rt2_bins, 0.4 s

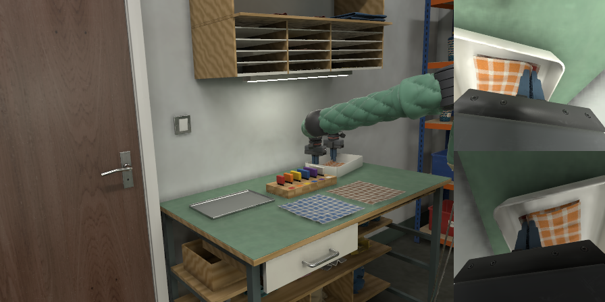R 997 -303 833, 0 0 -100, -97 -22 0, 2. L 950 -95 832, 0 0 -100, 97 22 1, 3. Base. Camera -427 1423 1346, 81 -55 -19, -57 -82 -6

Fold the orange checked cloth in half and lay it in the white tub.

0 128 128 128 128 128 128 191 128 128 128 128 128 128 190 128 128 128
